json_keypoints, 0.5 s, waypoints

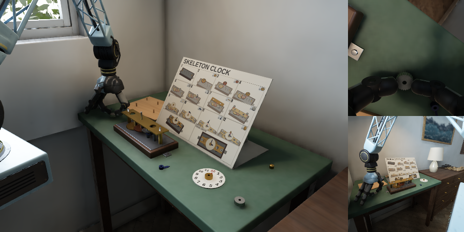R 640 207 25, 0 0 -100, -26 97 0, 18, tips 0 -24 158, 30 114 166, 0 18 160, -30 117 163. Base. Camera -81 -659 494, 74 54 -40, 59 -80 0
{"arm": {"points": [640.5, 206.9, 144.6, 645.0, 188.7, 24.6, 635.2, 225.2, 24.6], "thumb": [0.0, -23.6, 158.4], "index": [30.3, 114.3, 165.6], "middle": [0.0, 17.5, 160.3], "ring": [-30.3, 117.3, 163.5]}, "base": [0.0, 0.0, 0.000]}

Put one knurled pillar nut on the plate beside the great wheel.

{"arm": {"points": [640.7, 208.3, 168.6, 643.2, 195.4, 48.7, 637.0, 218.5, 48.5], "thumb": [0.0, -15.4, 154.5], "index": [30.3, 102.4, 172.7], "middle": [0.0, 5.6, 154.4], "ring": [-30.3, 111.1, 167.4]}, "base": [-0.2, 0.0, 0.000]}
